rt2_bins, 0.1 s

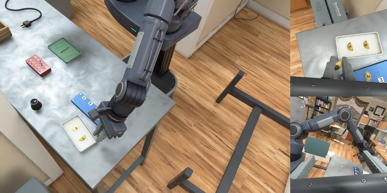R 403 -87 323, -21 98 -7, 89 22 40, 110. L 648 394 52, 47 -13 -87, -29 -96 -1, 15. Camera 797 660 791, -43 -32 -85, -72 69 11

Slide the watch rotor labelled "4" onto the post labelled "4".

0 128 128 128 128 128 128 0 120 111 129 127 128 137 229
